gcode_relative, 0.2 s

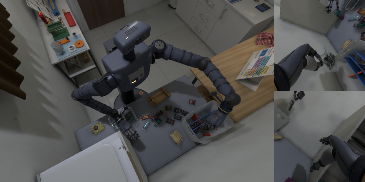R 371 -233 160, 79 4 -62, 61 13 78, 96, tips 15 -12 123, 21 106 124, 4 106 125, -13 107 122, -28 104 102. L 656 164 363, 40 -7 -91, 16 99 0, 0, tips 16 -39 124, 16 -54 125, 7 -45 65, -10 -43 58, -22 -41 52. Base. Camera 516 -277 1274, -34 23 -91, 62 79 -3

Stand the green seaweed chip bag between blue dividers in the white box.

T2 G91 G1 X2.4 Y14.0 Z1.5 A-0.1 B0.0 C-0.8 S0.0
T2 M100 (thumb) 0.0 -0.9 0.5
T2 M100 (index) 0.9 1.2 -1.1
T2 M100 (little) 0.7 0.0 1.0
